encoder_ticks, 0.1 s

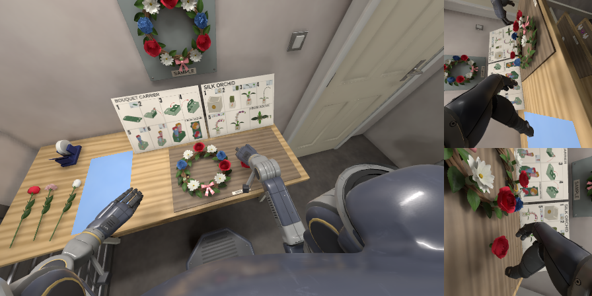R joints -10 -16 9 117 -1 -51 -45, 426 -239 93, 33 -47 -81, 82 57 0, 74, tips 15 2 124, 24 91 125, 6 91 125, -10 40 66, -22 39 59. L joints 13 -30 33 124 70 -72 -122, 324 290 135, 64 24 -73, -44 89 -9, 96, tips 15 12 123, 21 -106 124, 4 -106 125, -13 -107 122, -28 -104 102. Torso joints 708. Base. Head -15 55. Camera 101 -19 708, 55 -15 -82, -26 -97 0
1937,1866,2151,3375,2033,1463,1538,74,15,2,124,24,91,125,6,91,125,-10,40,66,-22,39,59,2197,1702,2422,3457,2841,1225,655,96,15,12,123,21,-106,124,4,-106,125,-13,-107,122,-28,-104,102,708,0,0,2048,1877,2674

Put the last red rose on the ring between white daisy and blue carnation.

1939,1860,2155,3363,2037,1484,1533,74,15,3,124,24,91,125,6,91,125,-10,40,66,-21,39,59,2197,1702,2422,3457,2841,1225,655,96,15,12,123,21,-106,124,4,-106,125,-13,-107,122,-28,-104,102,708,0,0,2048,1877,2673
